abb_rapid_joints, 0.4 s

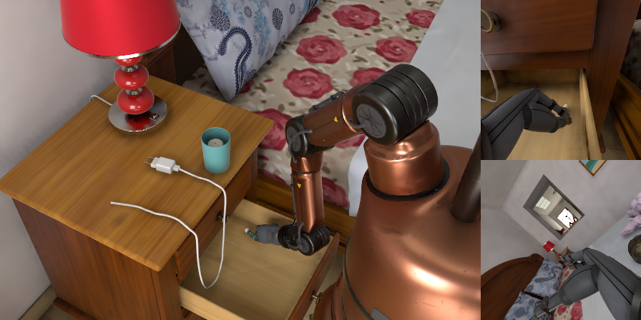R joints 10 37 3 121 -46 -67 95, 554 -63 706, 30 94 16, 95 -30 -4, 81, tips 13 -10 103, 18 89 104, 3 90 105, -11 90 102. L joints 65 114 -16 71 17 -75 70, 135 461 49, 58 35 -73, 52 -85 1, 0, tips 13 -36 104, 14 -44 106, 6 -37 59, -8 -35 52. Torso joints 18. Camera -761 30 1350, 60 35 -72, 49 -87 -1
T_ROB_R: MoveAbsJ [9.7,37.2,3.4,120.5,-46.2,-66.9,95.4], vmax, fine, tool0;
T_ROB_R: g_MoveTo 80.6;
T_ROB_R: Set_thumb [12.5,-10.3,103.3];
T_ROB_R: Set_index [17.8,89.0,104.3];
T_ROB_R: Set_middle [3.3,89.6,105.3];
T_ROB_R: Set_ring [-10.6,89.9,102.2];
T_ROB_L: MoveAbsJ [65.4,114.4,-16.5,71.1,17.0,-74.7,70.3], vmax, fine, tool0;
T_ROB_L: g_MoveTo 0.0;
T_ROB_L: Set_thumb [12.7,-35.8,104.5];
T_ROB_L: Set_index [14.3,-44.4,105.6];
T_ROB_L: Set_middle [5.5,-36.7,58.6];
T_ROB_L: Set_ring [-8.3,-34.7,51.7];
Set_torso [17.8];

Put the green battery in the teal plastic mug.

T_ROB_L: MoveAbsJ [66.0,108.8,-10.7,74.8,25.7,-66.2,66.1], vmax, fine, tool0;
T_ROB_L: g_MoveTo 21.0;
T_ROB_L: Set_thumb [12.5,-16.3,104.4];
T_ROB_L: Set_index [12.6,-63.4,106.6];
T_ROB_L: Set_middle [5.5,-36.7,61.7];
T_ROB_L: Set_ring [-8.3,-33.6,55.4];
